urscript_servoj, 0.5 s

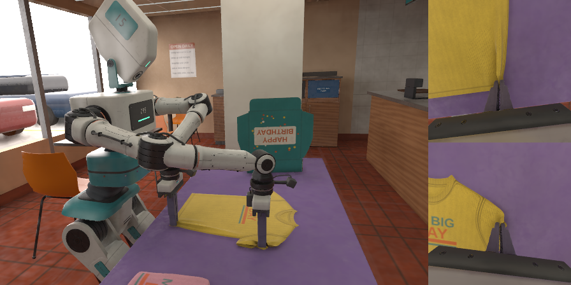R joints 80 24 -93 51 -92 79 -151, 606 -226 15, 0 0 -100, -1 -100 0, 4. L joints 95 -17 -113 90 -85 65 104, 290 -138 15, 0 0 -100, -1 -100 0, 3. Torso joints 296. Base. Camera 644 -1042 529, -20 95 -23, 98 20 -4
servoj([1.4026, 0.4154, -1.6238, 0.8955, -1.6123, 1.3804, -2.6437]) # right
rq_move(247) # right
servoj([1.6557, -0.3001, -1.9804, 1.5641, -1.4791, 1.1361, 1.8132]) # left
rq_move(248) # left
set_torso([0.296])
set_base([0.000, 0.000, 0.0000])

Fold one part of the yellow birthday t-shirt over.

servoj([1.4338, 0.4321, -1.6184, 0.9427, -1.6073, 1.4139, -2.6143]) # right
rq_move(245) # right
servoj([1.6801, -0.2837, -1.9595, 1.5901, -1.4644, 1.1517, 1.8169]) # left
rq_move(255) # left
set_base([0.000, 0.000, 0.0003])
